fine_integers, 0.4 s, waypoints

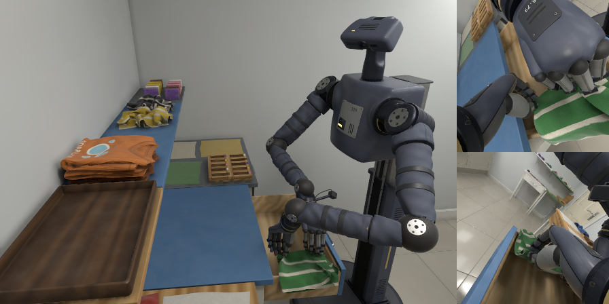R 308 198 790, 4 28 -96, 17 94 28, 0, tips 15 44 122, 18 58 125, 4 54 125, -13 50 122, -27 51 109. L 429 182 789, 13 22 -97, 4 97 23, 0, tips 16 -42 123, 20 -56 125, 4 -54 125, -13 -50 121, -28 -51 109. Base. Camera 795 971 1556, -20 -89 -41, -97 23 -2
30809,19827,78952,2751,30839,4485,0,1512,4431,12191,1787,5770,12542,396,5367,12488,-1285,4993,12209,-2716,5113,10911,42857,18196,78918,879,29962,3403,0,1560,-4245,12260,1984,-5633,12514,450,-5443,12461,-1254,-4973,12110,-2800,-5120,10934,0,0,0

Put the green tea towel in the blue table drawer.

30189,15316,74759,2738,30713,5254,0,1927,6823,10900,1941,3851,11744,448,4644,12130,-1283,5067,12203,-2721,5107,10911,42264,13763,74760,908,29742,4190,0,1860,-6839,10942,1975,-3899,11787,466,-4733,12125,-1257,-4978,12109,-2790,-5164,10935,10,0,0
